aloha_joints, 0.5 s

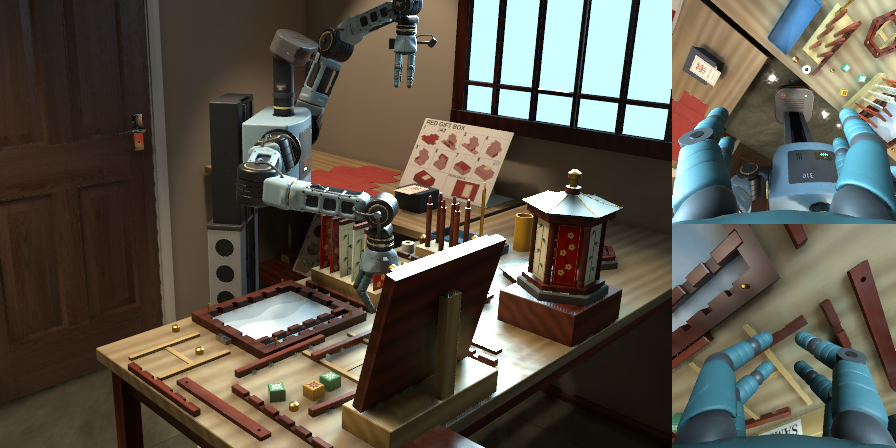R joints 104 92 -109 84 90 -85 -27, 387 -579 82, 0 0 -100, 94 33 0, 23, tips 18 -20 131, 19 19 131, -19 19 131, -19 -19 131. L joints 164 11 -135 64 -20 111 -55, 395 113 504, 0 0 -100, 0 -100 0, 112, tips 19 66 131, 19 -66 131, -19 -66 131, -19 66 131. Torso joints 666. Base. Camera 493 -2133 765, -12 94 -30, 99 14 2
[2.864, 0.184, -2.356, 1.110, -0.349, 1.936, -0.953, 1.00, 0.019, 0.066, 0.131, 0.019, -0.066, 0.131, -0.019, -0.066, 0.131, -0.019, 0.066, 0.131, 1.818, 1.602, -1.902, 1.470, 1.572, -1.489, -0.464, 0.20, 0.018, -0.020, 0.131, 0.019, 0.019, 0.131, -0.019, 0.019, 0.131, -0.019, -0.019, 0.131, 0.666, 0.000, 0.000, 0.000]

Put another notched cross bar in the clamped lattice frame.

[2.866, 0.183, -2.354, 1.107, -0.347, 1.941, -0.952, 1.00, 0.019, 0.066, 0.131, 0.019, -0.066, 0.131, -0.019, -0.066, 0.131, -0.019, 0.066, 0.131, 1.707, 1.139, -1.960, 0.932, 1.780, -1.383, -1.131, 0.20, 0.018, -0.019, 0.131, 0.019, 0.020, 0.131, -0.019, 0.020, 0.131, -0.019, -0.020, 0.131, 0.665, 0.000, 0.000, 0.000]
